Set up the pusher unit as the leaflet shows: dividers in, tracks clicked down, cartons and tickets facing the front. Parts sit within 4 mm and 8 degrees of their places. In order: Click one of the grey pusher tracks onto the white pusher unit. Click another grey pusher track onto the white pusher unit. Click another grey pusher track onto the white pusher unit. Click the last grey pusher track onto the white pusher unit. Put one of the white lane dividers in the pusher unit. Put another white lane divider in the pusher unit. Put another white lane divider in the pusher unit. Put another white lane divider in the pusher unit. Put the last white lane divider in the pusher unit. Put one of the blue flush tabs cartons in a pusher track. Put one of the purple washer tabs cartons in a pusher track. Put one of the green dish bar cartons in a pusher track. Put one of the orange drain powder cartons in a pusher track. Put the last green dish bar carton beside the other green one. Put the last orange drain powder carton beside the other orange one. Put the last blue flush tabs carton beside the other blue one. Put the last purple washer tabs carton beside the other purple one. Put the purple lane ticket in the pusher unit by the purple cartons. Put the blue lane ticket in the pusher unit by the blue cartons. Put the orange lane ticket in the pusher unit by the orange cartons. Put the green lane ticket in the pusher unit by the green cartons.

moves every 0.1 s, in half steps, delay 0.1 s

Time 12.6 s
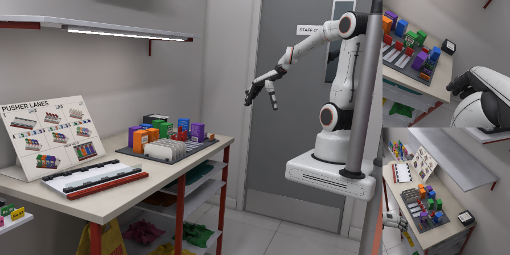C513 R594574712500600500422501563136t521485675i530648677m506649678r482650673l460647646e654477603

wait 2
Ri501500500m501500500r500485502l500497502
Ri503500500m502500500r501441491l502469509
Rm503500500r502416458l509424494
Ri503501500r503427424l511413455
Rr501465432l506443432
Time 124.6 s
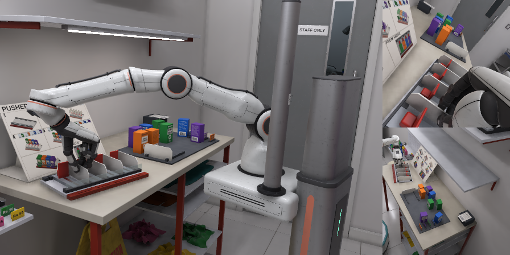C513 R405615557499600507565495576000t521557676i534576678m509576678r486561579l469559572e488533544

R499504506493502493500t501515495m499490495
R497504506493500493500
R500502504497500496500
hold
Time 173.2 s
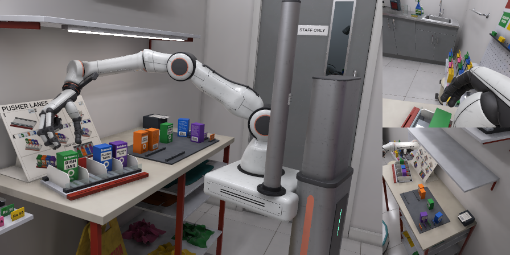C513 R395590555531591474434501425064t522524677i534609678m509609678r487558588l468557578e493522578

R553474591504526502500r499500503l501500502
R561482610504534502500r499500503l501500502
R562492617506540503500l501500502
R562498617508542503500r500499501
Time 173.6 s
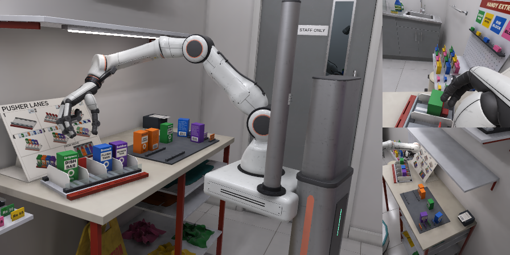C513 R406585576523592470420501441063t522524677i534609678m509609678r486558593l469556582e507506583

R560502618508546501500l500499502
R558504620510550501500l500499501
R557508622510552501500
R558508620510552501500
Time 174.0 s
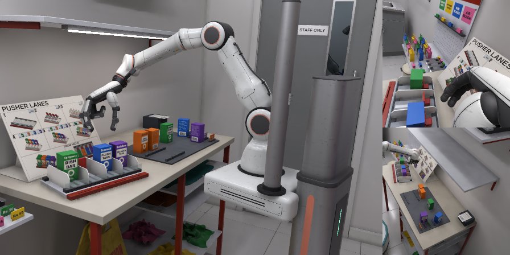C513 R418587605509595469402502478063t522524677i534609678m509609678r486557593l469556584e527492587

R556512618510548501500
R556514618510546501500
R558514618510542499500
R556512614508536499500
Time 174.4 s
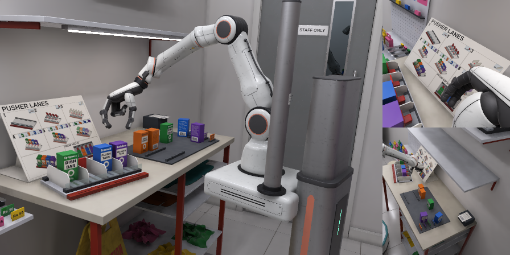C513 R428590627498596472400501510063t522524677i534609678m509609678r486557593l469556584e535488588

R556514614508534499500
R560518614508534499500
R556516602506532497500
R548516583504526497500
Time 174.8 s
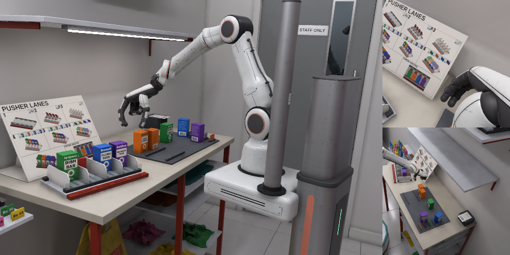C513 R440593652492597477406501535063t521524677i534609678m509609678r486557593l469556584e540487591

R535514559504518499500
R524514535504512499500
R510508513504506499500
hold
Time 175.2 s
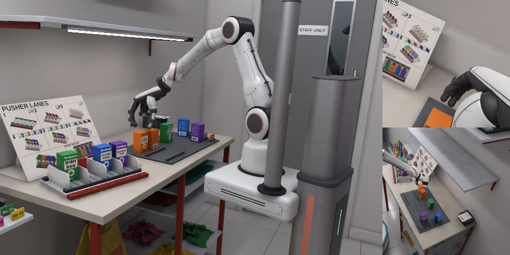C513 R446597664490597480412501547063t521524677i534609678m509609678r486557593l469556584e542488594

hold
hold
hold
hold
hold
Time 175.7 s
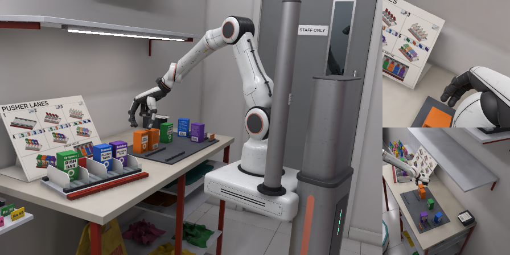C513 R446597664490598481412501547063t521524677i534609678m509609678r486557593l469556584e542488594

R500498498
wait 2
R502498498
hold
R502506498
R500520498
R500536500502500500500
R500544500
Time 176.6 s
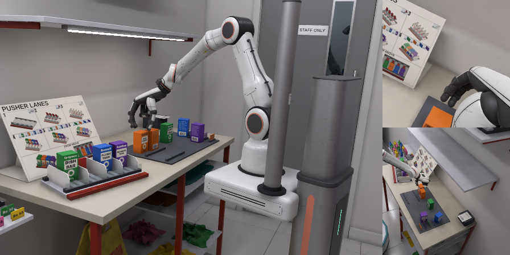C513 R446599664490598480412501547063t521524677i534609678m509609678r486557593l469556584e541488595

R502540498
R504528499
R502516498
R502504500500500500500
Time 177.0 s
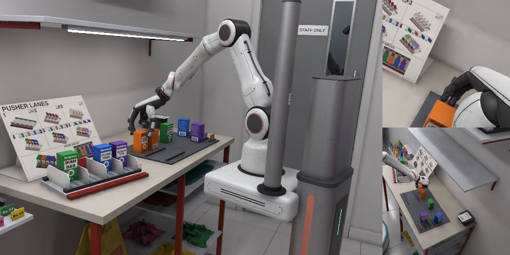C513 R446607664491598481412500547063t521524677i534609678m509609678r486557593l469556584e539490598

R502500498
hold
hold
Rt500505500i500495500m500494500
hold
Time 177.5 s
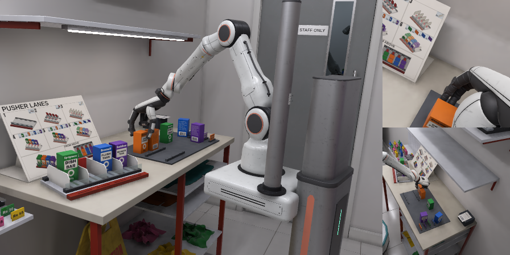C513 R446608664491598481412501547063t521524677i534609678m509609678r486557593l469556584e539491598

Rt500505500i500495500m500494500
Rt500504500i500495500m500494500
Rt500504500i500495500m500494500
Rt500504500i500495500m500494500
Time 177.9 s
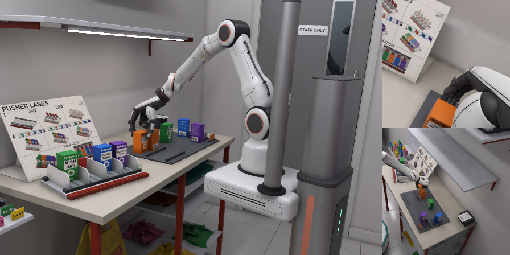C513 R446608664491598481412501547051t522530677i534603678m509602678r486557593l469556584e539491598

Rt500505500i500495500m500499500
Rt500505500i500495500
Rt499500500i500498500
Rt500503499i499498499m500496499l501500500
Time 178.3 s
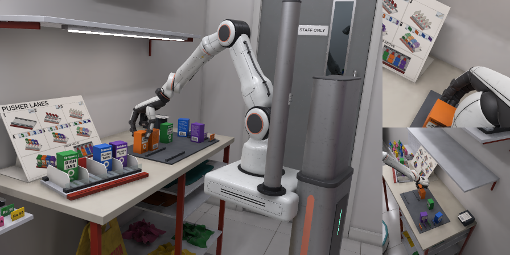C513 R446608664491598481412501547043t522534677i534597678m509598678r486557593l469556584e539491598

Rt501507498i499496498m499494498r500501497l501500497
Rt501511498i499495499m499493498r500500496l501501496
R502490500r500500496l501501496
R502478500m500495499r500500496l501501496
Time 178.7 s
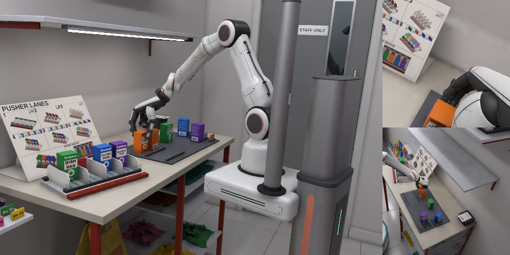C513 R446608664491598481412501547041t522535677i534597678m509596678r486557590l470556581e539491598

R500462500r500500496l501501497
R500448498r500501496l500501497
R500434498r500501496l500501497
R502430496
